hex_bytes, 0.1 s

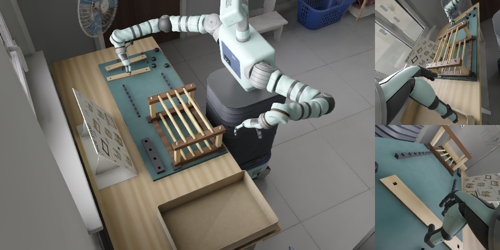R -327 1446 1626, 0 100 0, 37 0 -93, 31, tips 13 9 91, 13 69 91, 5 36 62. L 276 1208 970, 0 100 0, 97 0 -26, 81, tips 13 10 103, 18 -89 104, 3 -90 105. Base. Camera 1489, 1 76 64, 100 -1 0

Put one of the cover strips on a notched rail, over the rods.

7FE7FB8658037F47FF9E7800800800800800800800800800800800800800800800000800800800800800800800800800800800800
